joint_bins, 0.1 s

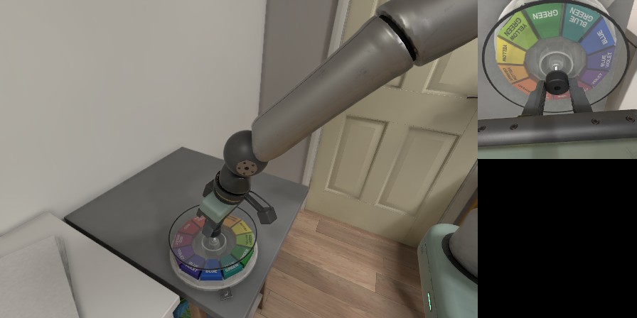R joints -34 33 -13 104 -6 26 34, 579 208 898, 34 -2 -94, 8 100 1, 33. Torso joints 495. Base. Camera 353 525 1302, 40 -76 -51, -88 -48 3

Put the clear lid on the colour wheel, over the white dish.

128 131 128 128 128 125 128 69 128 128 128 128
